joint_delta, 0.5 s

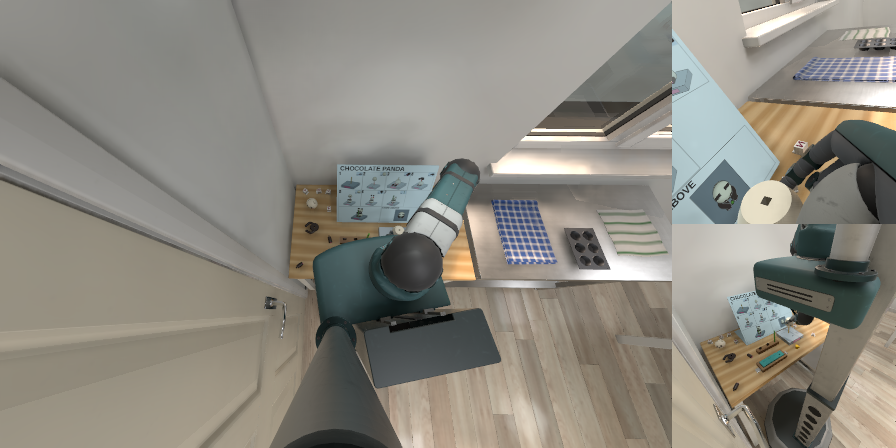R joints 47 100 134 -108 66, 259 -161 119, 75 0 -66, -8 -99 -9, 31, tips 15 15 124, 15 78 125, 6 45 63. Torso joints 969. Base. Camera -5 163 1035, 36 -6 -93, -17 -98 0

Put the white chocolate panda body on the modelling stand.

R500549440496515485t501511499i501490499m500500500 B500500500
